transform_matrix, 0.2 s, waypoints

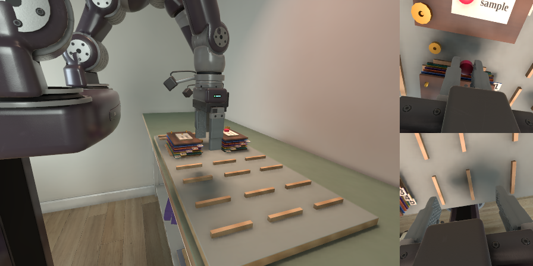R 354 -106 128, 1 0 -100, 0 -100 0, 86. L 449 121 96, 1 0 -100, 0 -100 0, 20. Base. Camera 185 -514 261, 33 91 -26, 94 -34 3
right matrix: 1.000 -0.002 0.007 0.354 -0.002 -1.000 0.004 -0.106 0.007 -0.004 -1.000 0.128; gripper: 0.086
left matrix: 1.000 -0.003 0.006 0.449 -0.003 -1.000 -0.001 0.121 0.006 0.001 -1.000 0.096; gripper: 0.020
base: 0.000 0.000 0.000

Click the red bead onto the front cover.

right matrix: 1.000 -0.002 0.008 0.354 -0.002 -1.000 0.004 -0.106 0.008 -0.004 -1.000 0.128
left matrix: 1.000 -0.003 -0.001 0.423 -0.003 -1.000 0.000 0.126 -0.001 0.000 -1.000 0.122; gripper: 0.000
